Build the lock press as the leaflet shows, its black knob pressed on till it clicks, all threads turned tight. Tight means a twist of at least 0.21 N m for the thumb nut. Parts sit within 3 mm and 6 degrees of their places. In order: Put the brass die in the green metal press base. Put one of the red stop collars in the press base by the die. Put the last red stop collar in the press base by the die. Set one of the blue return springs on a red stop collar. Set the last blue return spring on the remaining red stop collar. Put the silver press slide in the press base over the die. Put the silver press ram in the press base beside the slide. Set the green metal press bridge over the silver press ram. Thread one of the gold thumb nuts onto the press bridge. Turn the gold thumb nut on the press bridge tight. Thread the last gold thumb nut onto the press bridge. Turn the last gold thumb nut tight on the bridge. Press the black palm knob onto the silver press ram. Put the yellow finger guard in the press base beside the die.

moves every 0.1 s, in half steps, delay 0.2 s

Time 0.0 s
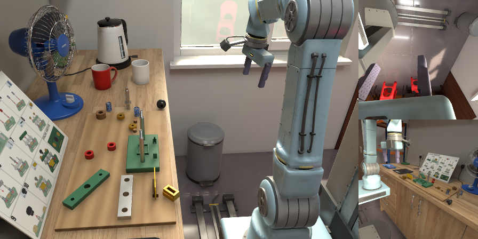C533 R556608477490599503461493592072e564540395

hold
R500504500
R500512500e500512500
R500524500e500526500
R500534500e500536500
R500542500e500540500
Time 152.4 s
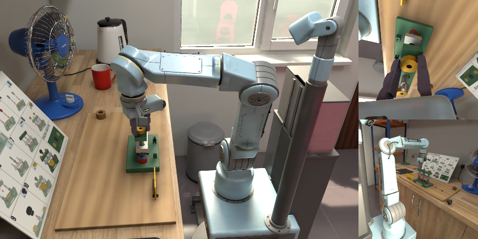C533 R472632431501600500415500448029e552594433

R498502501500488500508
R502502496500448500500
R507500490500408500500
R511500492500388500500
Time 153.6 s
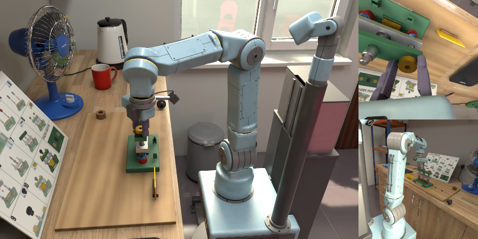C533 R478633431500600500572500431037e549585469

R505498516500390500500e473506560
R500500517500388500500e462510566
R496500518500386500500e452516569
R492500516500388500500e445520564
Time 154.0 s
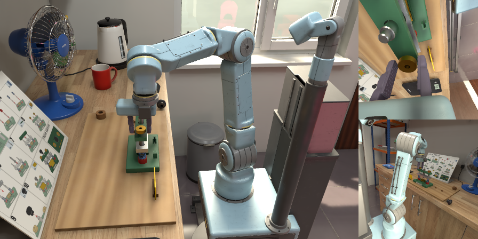C533 R479633434500600500599500511037e544585483

R490500513500388500500e442524556
R486500508500392500500
R485500504500394500500
R490500500502422499500
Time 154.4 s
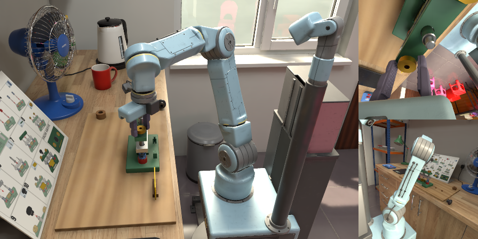C533 R477633437500600500556500583037e532589497

R496500501502466499500
R499500498500494500500
R500500500
R500500500500502500487
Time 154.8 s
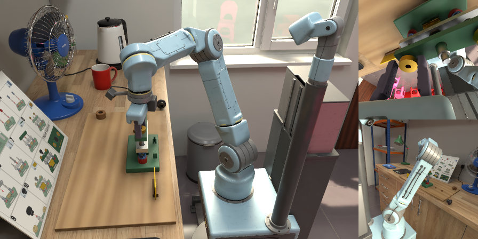C533 R475633437500600500514500599037e523593501

R504500499500528500500
R509500496500572500500
R512500496500602500500
R512502493500612500500
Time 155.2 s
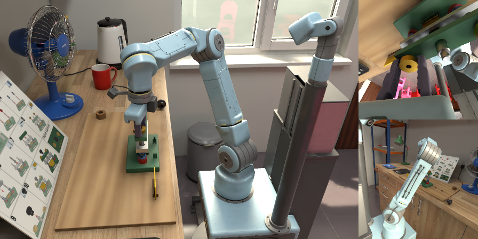C533 R476633437500600500530500595029e525593501

R510502490500614500491
R507502490500614500500e561476434
R503502488500616500500e559480426
R500502487500616500500e546488428
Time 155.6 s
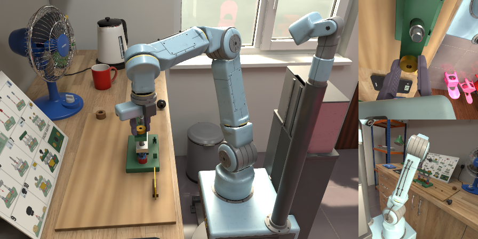C533 R478633435500600499591500541029e536588492

R498502487500616500500
R495502486502614499500
R493502490502596499500
R494502495500568500500
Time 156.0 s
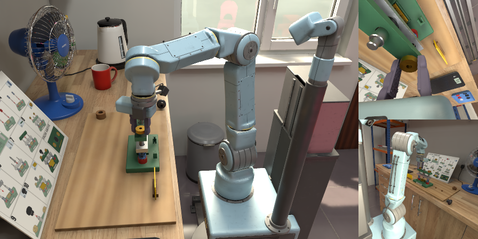C533 R478633432500600499594500467029e546585477

R495502496500544500500
R496502498500538500500e502500483
R496502498500538500500
R496502498500538500500
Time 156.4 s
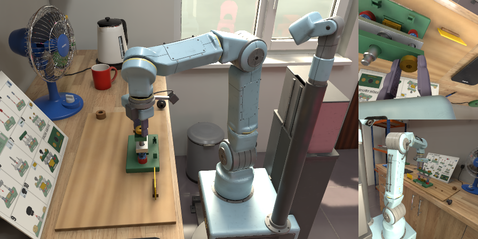C533 R477633431500600500559500420029e550585467

R493502498500554500500
R489502498500586500500e511508442
R486502501500608500500e514514425
R484502502500612500500e513520410
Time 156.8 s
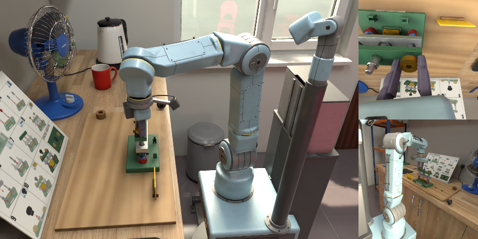C533 R476633430500600500524500403029e551585462

R485502506500614500500
R486502508500614500500
R489502508501588502500
R494502505501542502500
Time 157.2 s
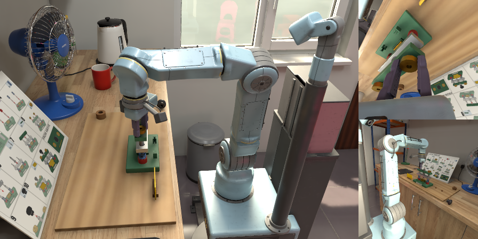C533 R473633430500600499443500418029e553589444

R497502502500510500500
hold
hold
R500500500500500500500
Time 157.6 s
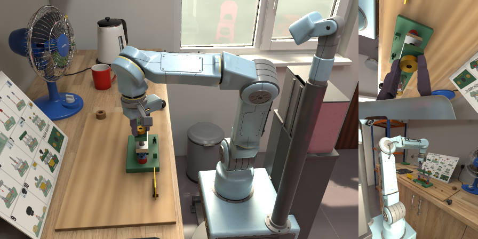C533 R472633431500600500421500439029e553593434

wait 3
R498502501500498500510
R499502498500488500508
R502502496500450500500
R508500491500410500500
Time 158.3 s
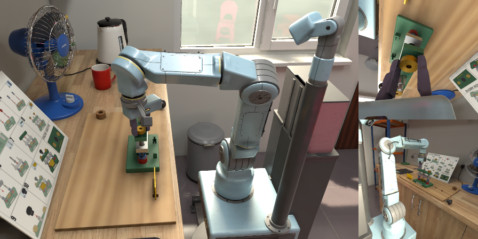C533 R472633431500600500422500438034e553593434

R512500493500392500500
R515500494500388500500
R518500497500388500500
R516500501500386500500
